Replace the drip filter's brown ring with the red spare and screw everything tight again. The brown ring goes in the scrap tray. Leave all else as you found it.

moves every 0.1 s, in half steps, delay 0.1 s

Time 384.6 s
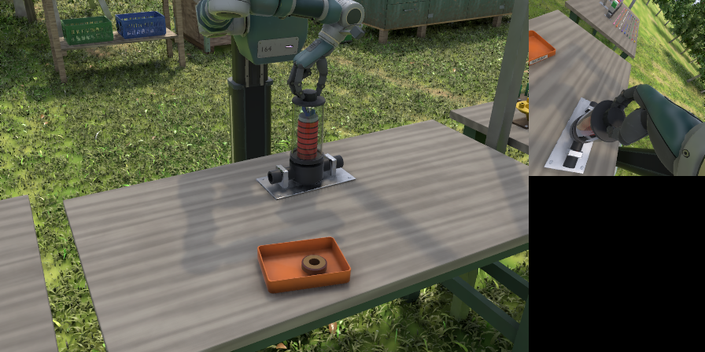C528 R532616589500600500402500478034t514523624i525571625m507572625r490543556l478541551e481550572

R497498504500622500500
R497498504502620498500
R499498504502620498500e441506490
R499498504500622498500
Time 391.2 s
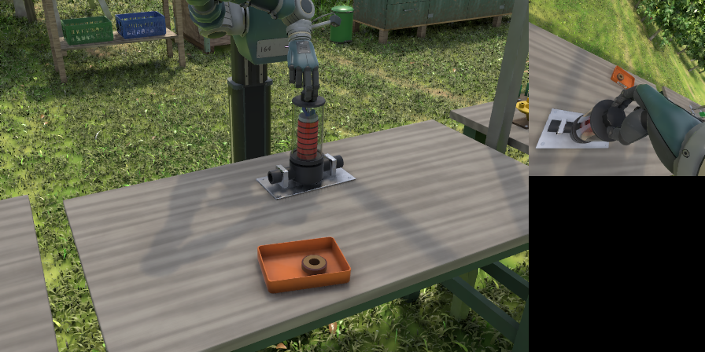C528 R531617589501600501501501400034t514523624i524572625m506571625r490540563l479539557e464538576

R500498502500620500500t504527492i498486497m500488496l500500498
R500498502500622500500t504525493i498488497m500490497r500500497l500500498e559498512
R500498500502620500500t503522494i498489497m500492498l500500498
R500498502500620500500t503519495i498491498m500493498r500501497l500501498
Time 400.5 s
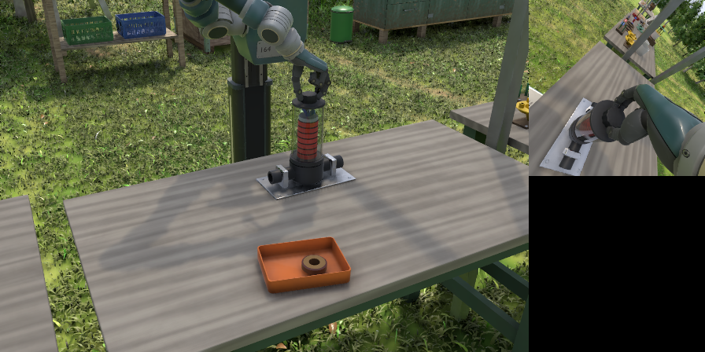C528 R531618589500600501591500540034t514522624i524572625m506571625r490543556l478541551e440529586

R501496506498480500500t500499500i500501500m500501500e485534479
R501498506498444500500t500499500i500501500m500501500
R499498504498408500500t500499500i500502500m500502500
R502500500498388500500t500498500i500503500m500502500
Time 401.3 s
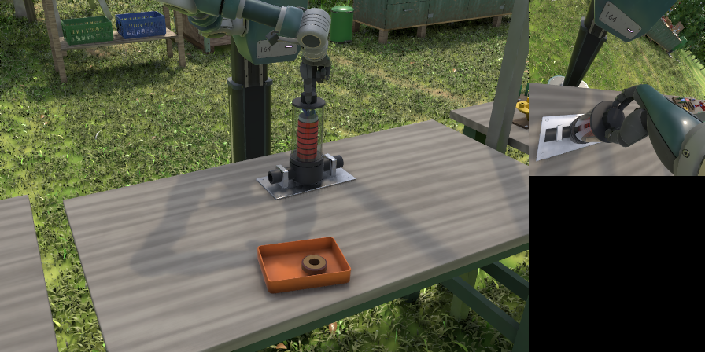C528 R531618589501600500502499600048t514515625i524579625m506578625r490542558l478540553e454546573

R499500504498378502500e597492504
R499502504498378502500r500500502l500500503
R500500502498380502500r500500502l500500502e571486514
R498500502498380502500r500500502
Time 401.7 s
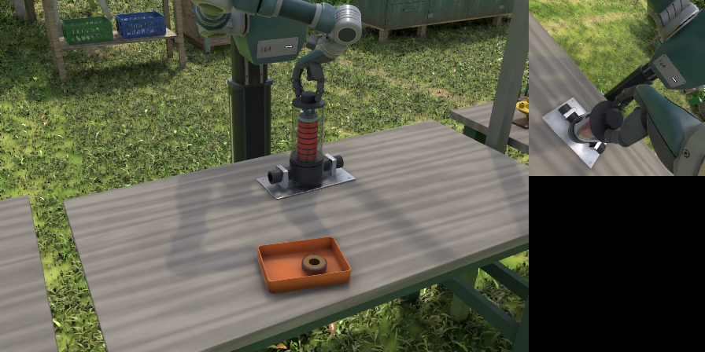C528 R531618589501600501424500565048t515515625i524578625m506578625r490541562l478540557e474546573

R498498502496380501500r500500502l500500502
R500500502498380502500r500500502e526480514
R502500502498380500500l501500501e514458525
R499500504498380500500r500499501e499448528
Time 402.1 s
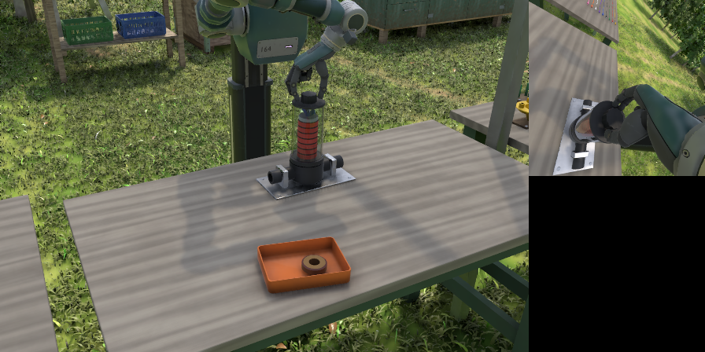C528 R531618589500600501400500494048t515515625i524578625m506578625r490541564l478540559e482543575

R499500504498380500500r500499501
R500500502500380502500l500499500e455482501
R500500500500380502500
R500498502498380500500
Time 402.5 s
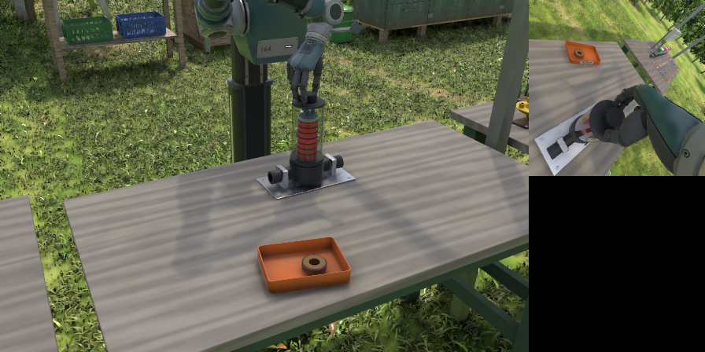C528 R531618589500600501451501413048t515515625i524578625m506578625r490540566l479539559e478536578

R501500504500380500500
R501500504500380500500
R502500502500382498500
R502498502500388498500
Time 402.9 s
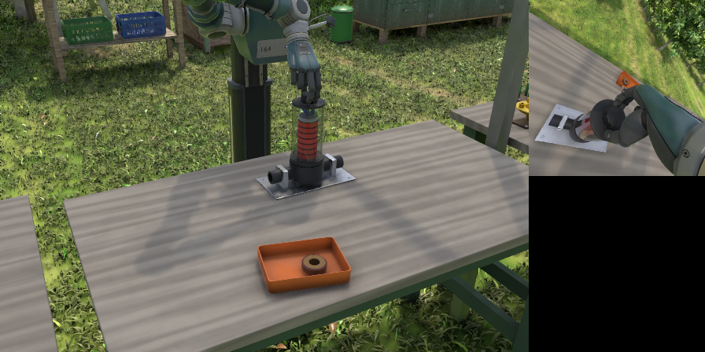C528 R531618589499600501536501407048t515515625i524578625m506578625r490540566l478539559e457539576

R502498502498396498500e380548516
R502500502498422498500
R502498500500462498500
hold
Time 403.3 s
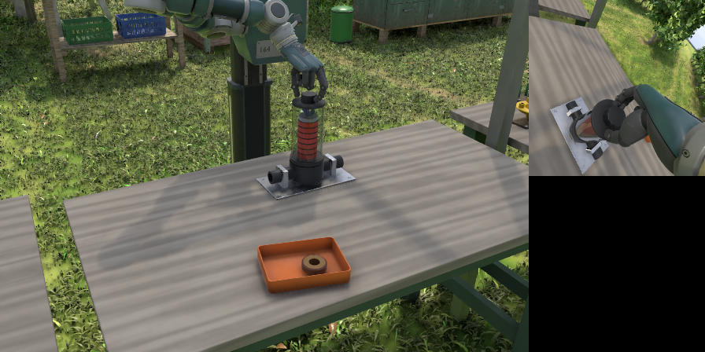C528 R531618589500600499585500447048t515515625i524578625m506578625r490540566l478539559e433548578

R504500501
R502500502500500500500
hold
hold
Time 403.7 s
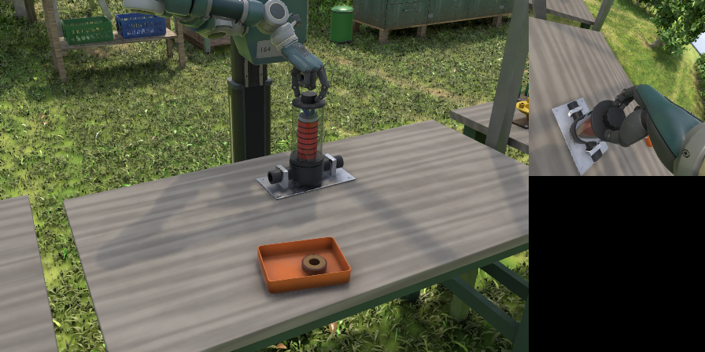C528 R531618589500600500586500449048t515515625i524578625m506578625r490540566l478539559e432549578

R502500502500504500500t500506500i500494500m500495500
R502500502500510500500t500512500i500489500m500489500
R501500504500512500500t500512500i500488500m500489500
R501500504500518500500t500502500i500499500m500501500
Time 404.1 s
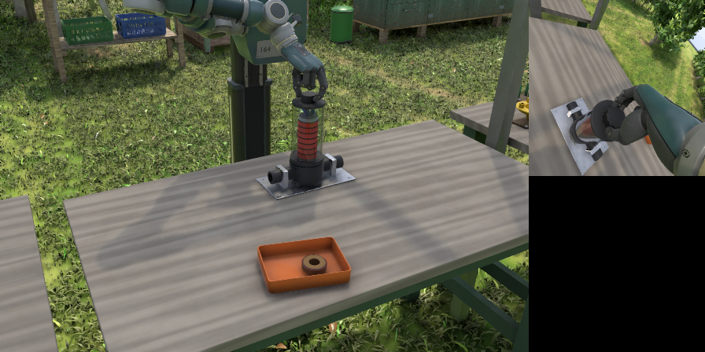C528 R531618589500600500583500445036t515522625i524573626m506573626r490540566l478539559e433549578

R499502504502550502500t502511497i499495498m500497498r500500498l501501498
R499502504502586502500t503523493i498490497m500491496r500500497
R502502502500606502500t504526491i498486496m500487495l501500497
R502500502498610502500t503524492i498485496r500500497l500500497
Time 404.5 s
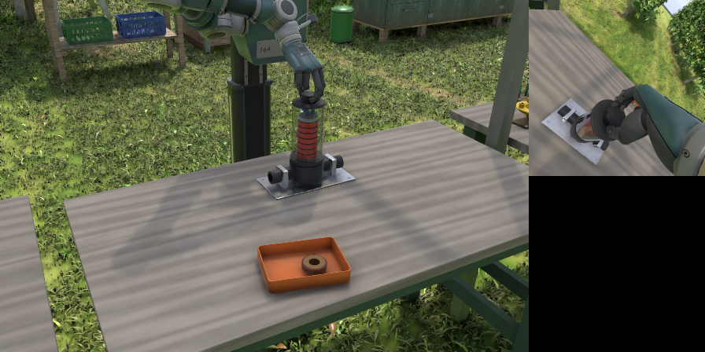C528 R531618589500600501560501420034t515524624i525574625m506573625r490540564l479539558e443545576

R500500502500612500500t503527491i497482496m500484495r500500497
R500500500500612500500i497483496l500500498
R500500502500610502500m499485496r500500497l501501498e596472518
R500500502500610502500e585454535
